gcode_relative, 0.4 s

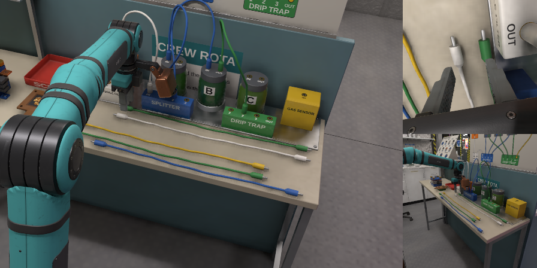R 800 281 53, -1 2 -100, 97 22 0, 41. Camera -41 -331 860, 69 29 -67, 45 -89 7

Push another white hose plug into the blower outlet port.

G91 G1 X-14.5 Y2.6 Z-2.3 A9.2 B2.0 C-1.2 S20.6
